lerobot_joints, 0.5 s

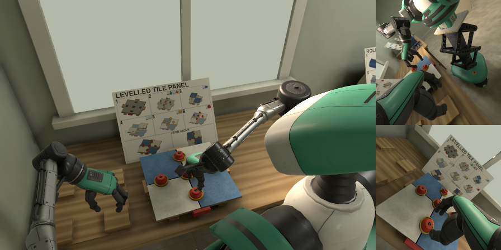R joints 105 13 -96 116 61 -97 112, 398 62 129, 0 0 -100, 98 -17 0, 43, tips 14 17 124, 24 76 126, 6 76 125, -10 40 61, -21 39 55. L joints 106 70 -97 85 129 -97 -98, 438 340 157, 1 1 -100, 44 90 1, 42, tips 15 -18 124, 24 -75 126, 6 -75 125, -10 -40 66, -21 -39 60. Torso joints 248. Base. Camera -77 410 798, 67 -45 -60, -56 -83 0
{"right_j1.pos": 104.7, "right_j2.pos": 13.2, "right_j3.pos": -96.1, "right_j4.pos": 116.3, "right_j5.pos": 60.7, "right_j6.pos": -97.4, "right_j7.pos": 112.2, "right_grip.pos": 45, "right_thumb_x.pos": 14.4, "right_thumb_y.pos": 17.2, "right_thumb_z.pos": 124.5, "right_index_x.pos": 24.1, "right_index_y.pos": 75.5, "right_index_z.pos": 125.6, "right_middle_x.pos": 5.7, "right_middle_y.pos": 75.7, "right_middle_z.pos": 125.5, "right_ring_x.pos": -9.6, "right_ring_y.pos": 40.3, "right_ring_z.pos": 60.7, "right_little_x.pos": -21.4, "right_little_y.pos": 39.2, "right_little_z.pos": 55.2, "left_j1.pos": 106.1, "left_j2.pos": 69.8, "left_j3.pos": -97.4, "left_j4.pos": 85.5, "left_j5.pos": 129.2, "left_j6.pos": -97.2, "left_j7.pos": -98.0, "left_grip.pos": 44, "left_thumb_x.pos": 15.1, "left_thumb_y.pos": -18.3, "left_thumb_z.pos": 124.2, "left_index_x.pos": 23.8, "left_index_y.pos": -75.4, "left_index_z.pos": 125.6, "left_middle_x.pos": 6.0, "left_middle_y.pos": -74.9, "left_middle_z.pos": 124.8, "left_ring_x.pos": -9.9, "left_ring_y.pos": -40.0, "left_ring_z.pos": 66.3, "left_little_x.pos": -21.0, "left_little_y.pos": -38.8, "left_little_z.pos": 59.6, "t1.pos": 248.0, "forward.pos": 0.0, "left.pos": 0.0, "turn_left.pos": 0.0}

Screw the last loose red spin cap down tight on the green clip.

{"right_j1.pos": 105.1, "right_j2.pos": 15.7, "right_j3.pos": -95.5, "right_j4.pos": 117.8, "right_j5.pos": 61.1, "right_j6.pos": -97.4, "right_j7.pos": 111.1, "right_grip.pos": 44, "right_thumb_x.pos": 14.8, "right_thumb_y.pos": 17.8, "right_thumb_z.pos": 124.5, "right_index_x.pos": 24.0, "right_index_y.pos": 75.8, "right_index_z.pos": 125.3, "right_middle_x.pos": 5.6, "right_middle_y.pos": 76.2, "right_middle_z.pos": 125.4, "right_ring_x.pos": -9.6, "right_ring_y.pos": 40.0, "right_ring_z.pos": 65.6, "right_little_x.pos": -21.1, "right_little_y.pos": 38.7, "right_little_z.pos": 58.7, "left_j1.pos": 106.2, "left_j2.pos": 69.8, "left_j3.pos": -97.4, "left_j4.pos": 85.5, "left_j5.pos": 129.1, "left_j6.pos": -97.2, "left_j7.pos": -97.9, "left_grip.pos": 43, "left_thumb_x.pos": 14.4, "left_thumb_y.pos": -18.3, "left_thumb_z.pos": 124.2, "left_index_x.pos": 23.8, "left_index_y.pos": -75.3, "left_index_z.pos": 125.6, "left_middle_x.pos": 6.0, "left_middle_y.pos": -74.9, "left_middle_z.pos": 124.8, "left_ring_x.pos": -10.0, "left_ring_y.pos": -40.7, "left_ring_z.pos": 65.5, "left_little_x.pos": -20.7, "left_little_y.pos": -38.7, "left_little_z.pos": 59.6, "t1.pos": 248.0, "forward.pos": 0.2, "left.pos": 0.1, "turn_left.pos": 0.0}
